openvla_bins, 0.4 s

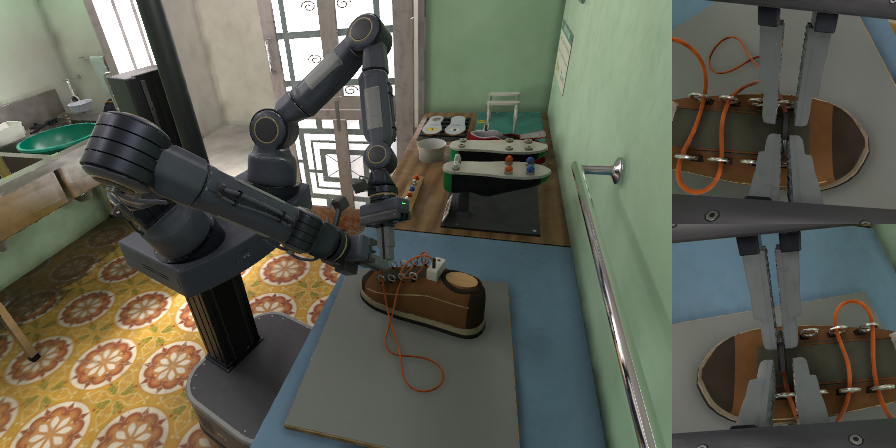R 93 89 896, 71 35 61, 69 -16 -71, 14. L 113 69 921, 4 98 -18, -69 16 70, 5. Base. Camera 672, -11 -84 -53

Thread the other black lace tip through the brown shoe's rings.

128 128 128 128 128 128 0 128 128 128 128 128 128 35 128 128 128
